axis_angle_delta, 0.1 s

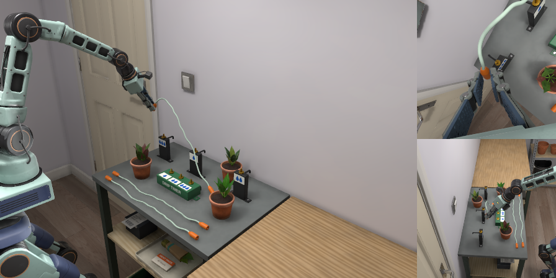R 626 47 296, 54 4 -84, -55 -74 -39, 17. Camera -211 -1222 827, 62 66 -42, 73 -68 0

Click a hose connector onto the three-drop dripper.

position: 1.6 1.0 -4.1; rotation: -0.88 -0.28 0.38 9.2; gripper: 0.0
